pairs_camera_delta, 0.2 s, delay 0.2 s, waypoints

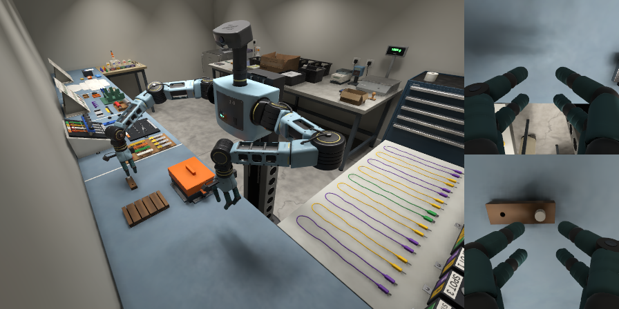R -540 82 1125, 4 81 58, -61 -44 66, 36, tips 18 -26 131, 19 26 131, -19 26 131, -19 -26 131. L -22 172 799, 3 82 58, -62 -44 65, 30, tips 19 23 132, 19 -23 131, -19 -23 131, -19 23 132. Base. Camera 768, -3 -82 -57

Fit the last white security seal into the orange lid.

R: position x=+1 y=+7 z=+4 rotation rx=-0.2 ry=-0.4 rz=+0.1 grip=+1 thumb thumb_x=+0 thumb_y=-1 thumb_z=+0 index index_x=+0 index_y=+1 index_z=+0 middle middle_x=+0 middle_y=+0 middle_z=+0 ring ring_x=+0 ring_y=+0 ring_z=+0 | L: position x=+1 y=+0 z=+0 rotation rx=+0.4 ry=-0.6 rz=-0.4 grip=+1 thumb thumb_x=+0 thumb_y=+0 thumb_z=-1 index index_x=+0 index_y=-1 index_z=+0 middle middle_x=+0 middle_y=-1 middle_z=+0 ring ring_x=+0 ring_y=+0 ring_z=+0 | base forward=+0 left=+0 turn_left=+0.0
